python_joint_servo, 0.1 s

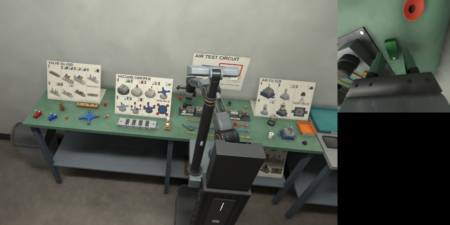R joints -20 59 62 0 59 -60, 618 202 44, 0 0 -100, 99 -17 0, 44. Torso joints 532. Base. Camera -913 333 1323, 73 1 -68, 7 -100 5
arm.servo_j([-0.347, 1.034, 1.081, 0.002, 1.029, -1.053])
arm.gripper.move(0.044)
torso.move(0.532)
base.move(0.000, 0.000, 0.000)

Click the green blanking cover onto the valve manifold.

arm.servo_j([-0.351, 1.055, 1.087, 0.002, 1.002, -1.060])
